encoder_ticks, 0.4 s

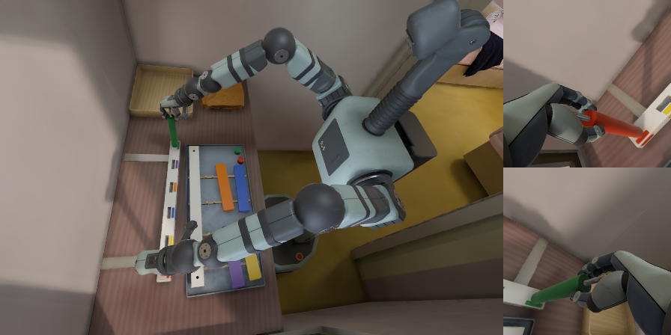R joints 127 -1 0 82 15 -11 19, 649 -254 1004, 0 0 -100, 91 -42 0, 21, tips 13 22 104, 21 56 106, 5 55 105, -9 37 47. L joints 124 8 -7 75 -11 -13 -10, 664 272 1004, 0 0 -100, -100 9 0, 21, tips 12 -20 104, 19 -53 105, 6 -54 105, -8 -36 47. Torso joints 780. Base. Camera 546 391 1727, -22 -49 -84, -98 11 19
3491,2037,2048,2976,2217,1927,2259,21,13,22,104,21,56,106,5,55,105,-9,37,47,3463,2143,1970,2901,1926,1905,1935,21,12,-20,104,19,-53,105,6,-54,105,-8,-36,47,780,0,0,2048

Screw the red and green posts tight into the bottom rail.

3321,1910,2030,2648,2559,1549,2582,6,15,42,98,19,47,103,5,47,102,-9,36,47,3269,2301,2103,2525,1634,1522,1562,6,13,-39,99,18,-45,103,5,-44,101,-8,-35,48,780,0,0,2048
